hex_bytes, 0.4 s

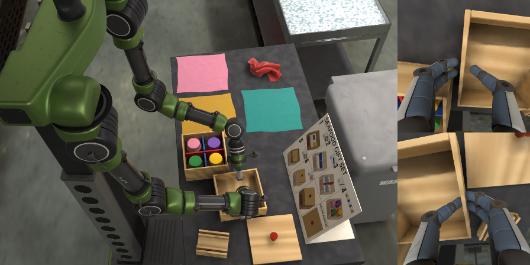R 77 1507 675, 0 100 -1, 9 0 -100, 1, tips 0 -8 144, 12 9 146, -12 10 146. L 61 1503 849, 0 100 0, 14 0 -99, 22, tips 0 21 145, 12 -19 146, -12 -19 146. Base. Camera 1566, -5 81 58, 100 7 0

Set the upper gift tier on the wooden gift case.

800800800800800800FFF8008008008008008008008008007FE80480F800800800DD78007CC800800835801800835801800800800
